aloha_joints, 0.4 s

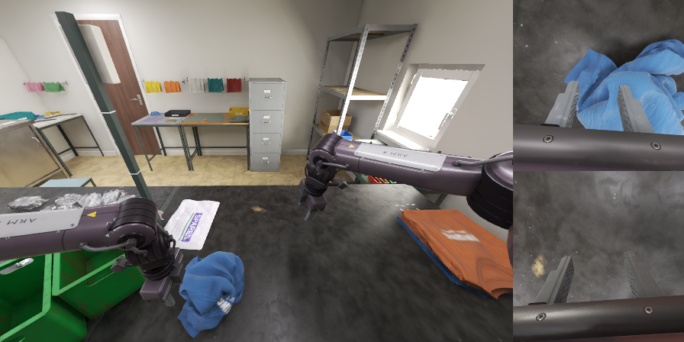R joints 111 32 -115 82 -69 12 42, 607 -180 210, 20 4 -98, -97 -16 -20, 55. L joints 116 57 -125 128 -72 3 66, 370 230 139, 0 0 -100, 100 -2 0, 43. Torso joints 783. Base. Head 0 32. Camera 146 1 675, 85 0 -53, 0 -100 0
[2.031, 0.998, -2.180, 2.240, -1.251, 0.058, 1.156, 0.39, 1.940, 0.550, -2.009, 1.430, -1.211, 0.213, 0.725, 0.50, 0.783, 0.000, 0.000, 0.000, 0.001, 0.560]

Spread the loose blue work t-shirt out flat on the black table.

[1.963, 1.004, -2.186, 2.247, -1.221, -0.009, 1.352, 0.39, 1.940, 0.550, -2.009, 1.430, -1.211, 0.213, 0.725, 0.50, 0.783, 0.000, 0.000, 0.000, 0.001, 0.562]
